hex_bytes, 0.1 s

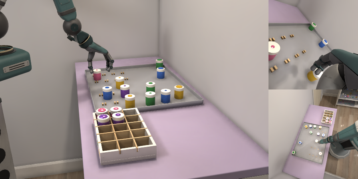R -165 406 1290, 0 100 -1, 89 1 45, 61, tips 15 9 124, 21 85 125, 4 85 125. Base. Camera 504, -1 37 93, 100 2 0

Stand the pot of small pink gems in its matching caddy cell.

91484E8007EA7FE74D5CC800800800800800800800800800800800800
